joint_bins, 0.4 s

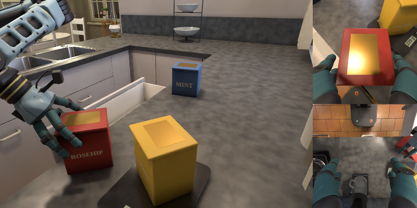R joints 130 3 -107 62 131 -98 -34, 475 14 1196, 0 0 -100, 0 100 0, 112, tips 19 -66 131, 19 66 131, -19 66 131, -19 -66 131. L joints 122 56 -125 132 -116 91 30, 453 281 1007, 43 43 -79, 71 -71 0, 112, tips 19 70 129, 19 -71 128, -19 -71 128, -19 71 128. Torso joints 702. Camera 834 44 1283, -47 75 -46, 85 52 -2

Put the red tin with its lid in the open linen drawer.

128 128 128 127 128 128 128 255 128 128 128 128 128 128 128 128 128 128 128 128 127 128 128 127 127 127 127 255 128 123 130 128 139 130 128 131 130 128 130 127 128
